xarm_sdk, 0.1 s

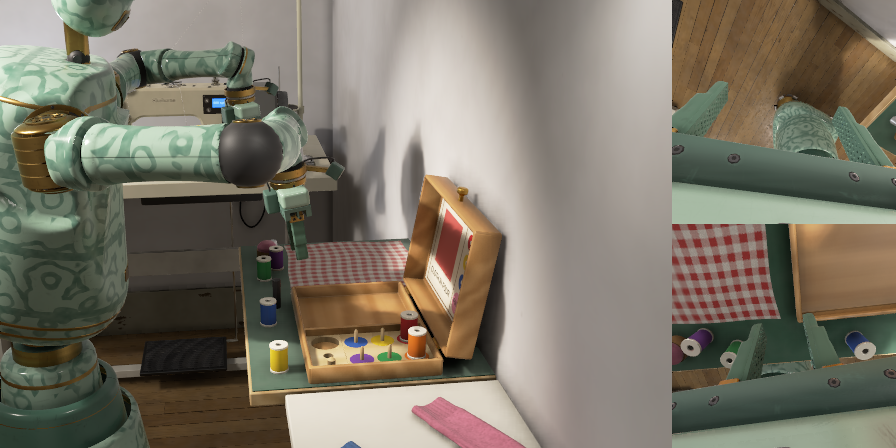R 469 -103 94, 14 1 -99, 10 -100 0, 40. L 407 391 145, 9 3 -99, 29 -96 -1, 110. Base. Camera 327 -1482 619, 14 93 -33, 99 -15 0
right.set_servo_cartesian([469.2, -103.1, 94.4, 179.8, -7.8, 5.5])
right.set_gripper_position(306)
left.set_servo_cartesian([406.6, 391.3, 145.0, -179.6, -5.7, 16.9])
left.set_gripper_position(850)
base.move(0.0, 0.0, 0.0)

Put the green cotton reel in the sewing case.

right.set_servo_cartesian([441.7, -61.3, 92.9, 179.8, -7.8, 8.6])
left.set_servo_cartesian([406.4, 391.2, 145.1, -179.7, -5.8, 16.9])
